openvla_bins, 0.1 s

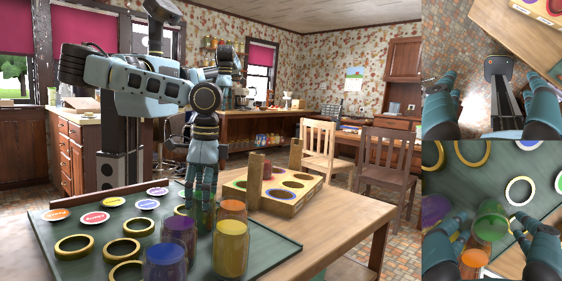R -20 125 633, -5 98 20, 17 -18 97, 78, tips 19 -47 131, 19 47 131, -19 48 132, -19 -47 131. L 51 -145 1191, -5 98 19, -27 17 -95, 112, tips 19 66 131, 19 -66 131, -19 -66 131, -19 66 131. Base. Camera 340, 5 -98 -19

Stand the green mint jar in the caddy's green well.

128 131 128 127 128 128 178 128 128 128 128 128 128 128 128 128 128 128 128 128 128 128 128 128 128 255 128 128 128 128 128 128 128 128 128 128 128 128 128 128 128
